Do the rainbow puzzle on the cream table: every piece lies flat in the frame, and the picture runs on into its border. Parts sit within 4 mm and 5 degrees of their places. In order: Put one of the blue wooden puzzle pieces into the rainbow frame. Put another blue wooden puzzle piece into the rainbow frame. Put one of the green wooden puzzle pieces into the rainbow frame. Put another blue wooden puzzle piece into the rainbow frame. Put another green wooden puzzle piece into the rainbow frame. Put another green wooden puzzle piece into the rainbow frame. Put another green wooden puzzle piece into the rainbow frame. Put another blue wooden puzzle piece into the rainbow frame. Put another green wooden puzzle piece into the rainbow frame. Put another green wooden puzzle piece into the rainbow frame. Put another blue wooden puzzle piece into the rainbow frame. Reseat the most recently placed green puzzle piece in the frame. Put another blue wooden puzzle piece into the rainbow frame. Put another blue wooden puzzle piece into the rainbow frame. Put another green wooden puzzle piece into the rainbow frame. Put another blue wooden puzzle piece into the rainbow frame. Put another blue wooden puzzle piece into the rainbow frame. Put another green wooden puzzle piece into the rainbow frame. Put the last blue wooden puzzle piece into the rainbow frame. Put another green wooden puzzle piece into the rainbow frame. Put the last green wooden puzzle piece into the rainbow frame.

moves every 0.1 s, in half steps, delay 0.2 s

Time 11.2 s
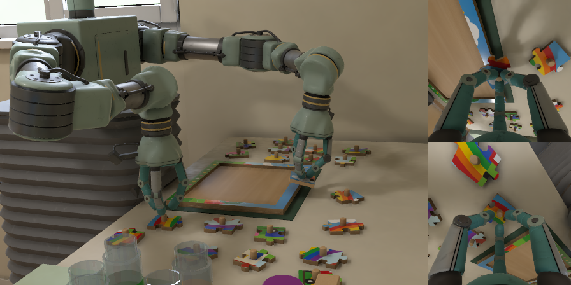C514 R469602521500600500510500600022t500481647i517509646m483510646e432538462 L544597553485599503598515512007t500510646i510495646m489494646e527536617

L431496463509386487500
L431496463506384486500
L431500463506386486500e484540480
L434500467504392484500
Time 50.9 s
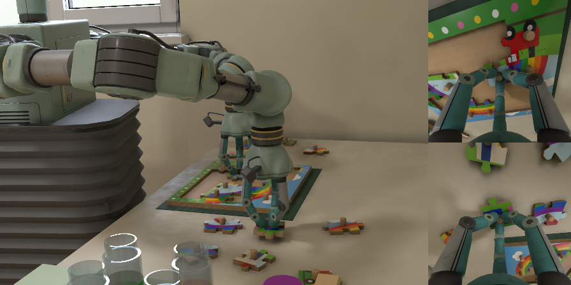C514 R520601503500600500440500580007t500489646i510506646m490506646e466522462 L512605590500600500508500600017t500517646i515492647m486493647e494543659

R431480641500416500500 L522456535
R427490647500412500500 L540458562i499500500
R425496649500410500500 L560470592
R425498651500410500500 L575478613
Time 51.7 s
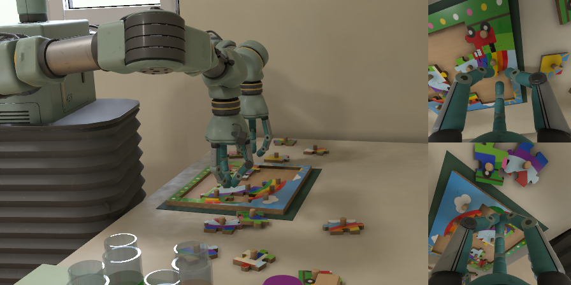C514 R500596546500600499400500505001t500491646i508504646m492505646e478516483 L526597611500600499508501600022t500519646i516491646m483490647e489535672

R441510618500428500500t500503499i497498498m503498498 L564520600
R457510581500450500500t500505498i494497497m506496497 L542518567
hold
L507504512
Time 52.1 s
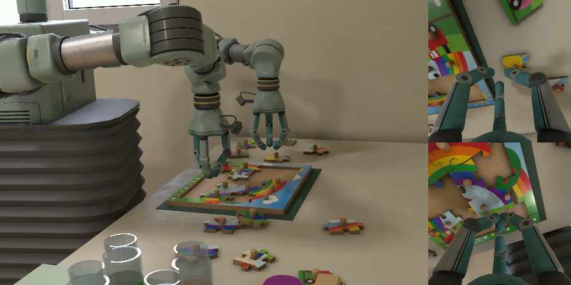C514 R492597564500600500405500469000t500493647i507504647m493504647e484515500 L536600626500600499509501600022t500519646i516491646m483490647e486535677

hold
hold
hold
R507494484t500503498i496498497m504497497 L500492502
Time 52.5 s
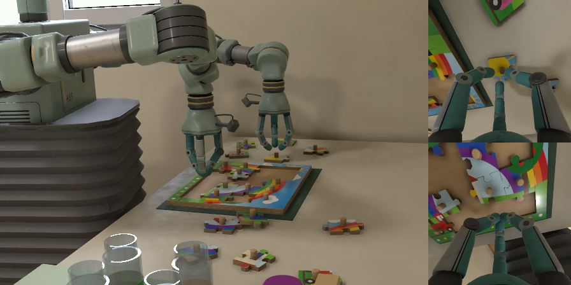C514 R490598567500600500408500461000t500493647i507504647m494504647e484515502 L538601629500600500509500600022t500519646i516491646m483490647e486536677

R516492465500500502500t500497499i501501499m498501499 L502490504
R532490436500500504500t500491499i508504499m492504499 L502496506
R544492411498500506500t500489500i509505500m490505500 L502506504
R557494388499500508500
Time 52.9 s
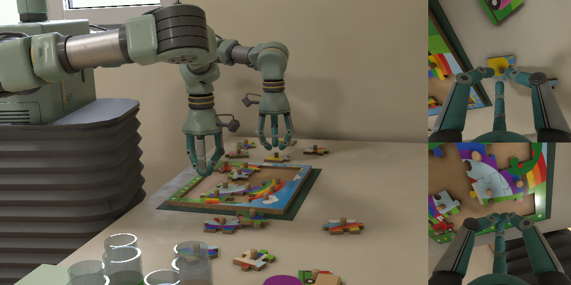C514 R491598565499600500408499461001t500491646i507504646m493505647e483515498 L539600630500600500509500600022t500519646i516491646m483490647e486535677

R568496371499500508500i505503501 L500506502
R571498361499500510500
R573498357499500508500
R571502357499500508500
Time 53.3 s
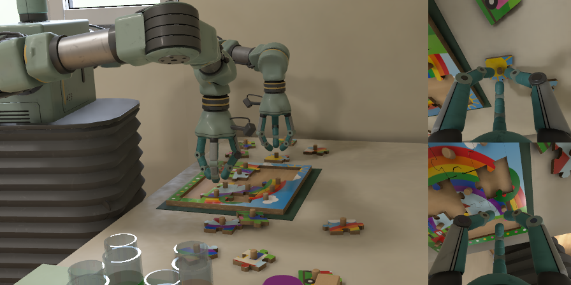C514 R502597546495600499408495461021t500481647i516509647m484509647e479514486 L539602631500600500509500600022t500519646i516491646m483490647e486536677

R568506365499500508500
R557514386499500508500
R544520411
R527518444
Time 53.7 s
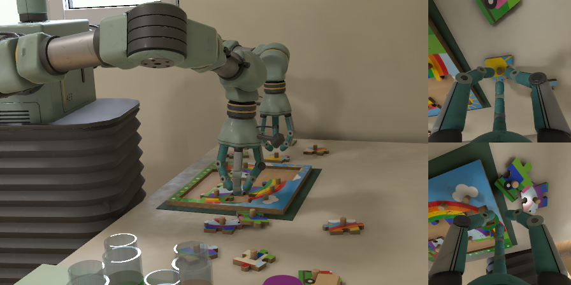C514 R512598526490599499408490461022t500481647i517510647m483509647e475515476 L539602631500600500509500600022t500519646i516491646m483490647e486536677

R514510469
hold
hold
hold
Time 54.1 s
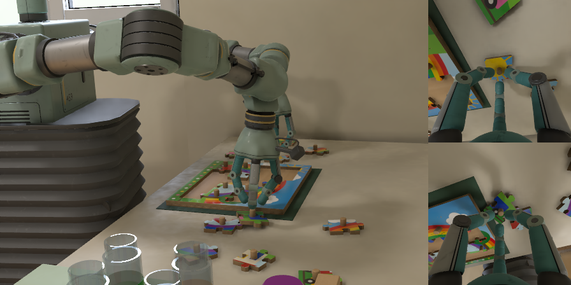C514 R516601519488599498409489461022t500481647i517510647m483509647e474516475 L539602631500600500509500600022t500519646i516491646m483490647e486536677

hold
R498498500
R496500500
R494514500
R490526501502500500500t500505500i496498500m504498500
R490530499i495497500m505497500
R492522499t500505500
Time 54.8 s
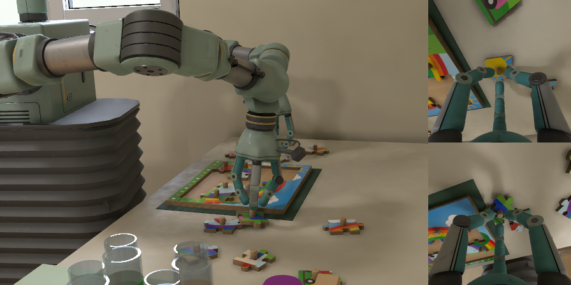C514 R516602519489599498409489461022t500481647i516510647m483509647e474517475 L539602631500600500509500600022t500519646i516491646m483490647e486536677

Rt500505500i495497500m505497500
R496504500t500505500i495497500m505497500
R498500500i495497500m505497500
R498496500t500503498i496498497m504498497
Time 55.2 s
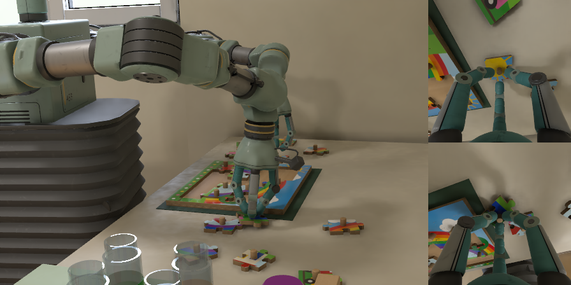C514 R515605519488599499408489461010t500488647i511507647m489506647e474519474 L539602631500600500509500600022t500519646i516491646m483490647e486536677

R496480502500498500500t500506496i492495494m508495494
R491462511500494500500t500509495i488493492m512493492
R477446542502474498500
R459446577506454498500
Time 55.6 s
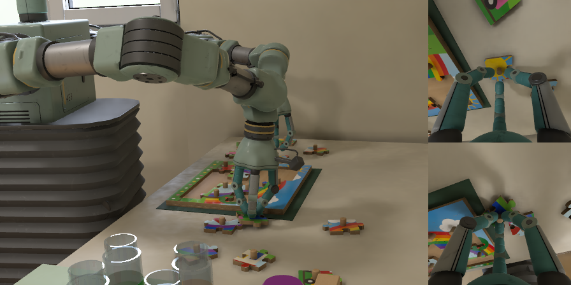C514 R515604519488599499409489460007t500489646i510506647m490506647e474518474 L539602631500600500509500600022t500519646i516491646m483490647e486536677

R439458612508430496500
R426474635508416496500
R419486649508406494500
R418494654507404492500
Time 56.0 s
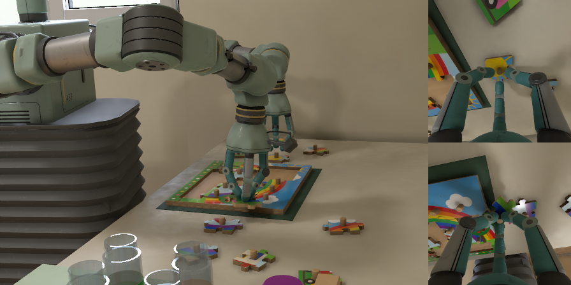C514 R508597533491600499424492436007t500489646i510506646m490506647e476513479 L539602631500600500509500600022t500519646i516491646m483490647e486536677

R417498652507404490500
R419504645507408490500
R430508625505422492500
R444514600506438494500
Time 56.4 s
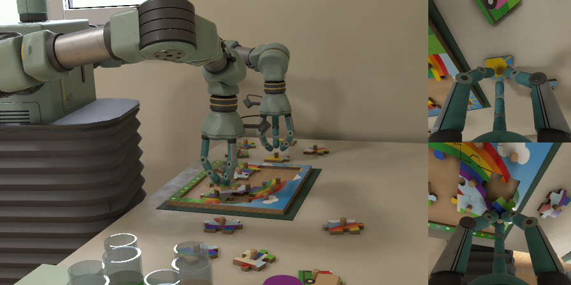C514 R496597556496600498464497407007t500489646i510506646m490506647e481511494 L539602631500600500509500600022t500519646i516491646m483490647e486536677

R462512563504460496500
hold
hold
hold
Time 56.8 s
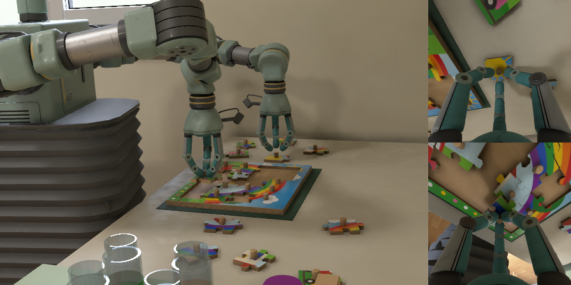C514 R489599569499600500491500400007t500489646i510506646m490506647e484512504 L539602631500600500509500600022t500519646i516491646m483490647e486536677

hold
hold
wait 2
R500498496
hold
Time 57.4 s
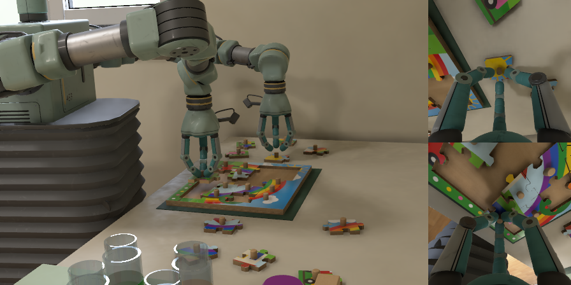C514 R489599569500600500492500400007t500489646i510506646m490506647e484512504 L539602631500600500509500600022t500519646i516491646m483490647e486536677

hold
R498498496
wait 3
R498508500502500500500 L498512498502500500500
R498520500506500500500 L498526498t500497500i497502500m504502500
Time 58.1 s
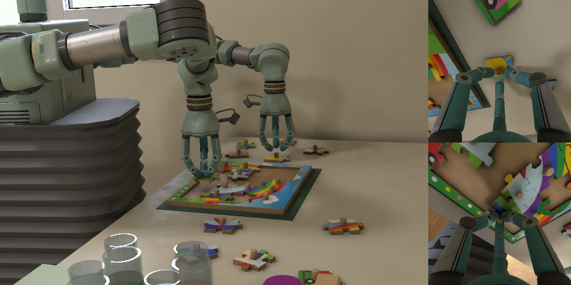C514 R489599569500600500492500400007t500489646i510506646m490506647e484512504 L539602631500600500509500600022t500519646i516491646m483490647e486536677

R498526500 L498530496t500496500i496502500
R498528498 L498524496t500496500i496502500m505503500
R496522500 Lt500496500i496503500m505503500
R496516500t500506497i492496495m509496495 Lt500496500i496503500m505503500
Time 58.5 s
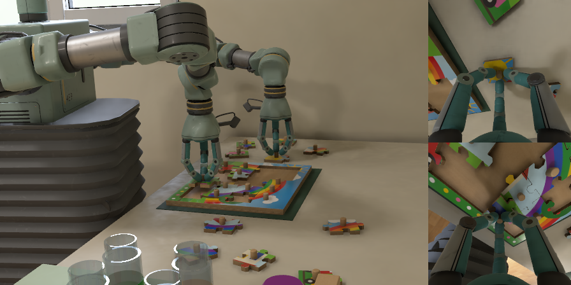C514 R489602569499600502492502400007t500489646i510506646m490506647e484516503 L539606631500600500509500600015t500515646i513492647m487492647e486538676

R496510500t500502499i497499499m503498499 Lt500496501i496503500m505503500
R496508498t500499500i501501501m500501500 L498494500t500499500i498501499m502501499
R498506498t500498500i503501501m499501500 L498478500t500497498i494503497m506503496
Rt500497500i504502501m498502500 L498460496500506500500t500493495i490505494m510506493
